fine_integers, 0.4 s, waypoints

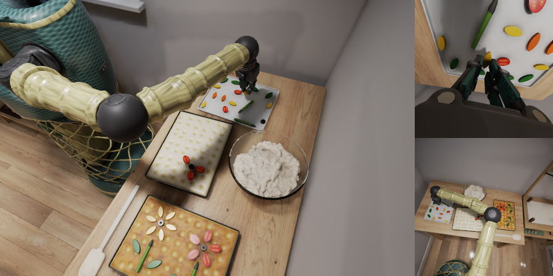R 815 69 70, 10 25 -96, -94 35 -1, 16. Camera 836 -698 802, -15 54 -83, 98 22 -4
81481,6902,7003,-16541,23873,2147,1589

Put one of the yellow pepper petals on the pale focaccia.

74864,-5793,8032,-11450,26462,1534,1397
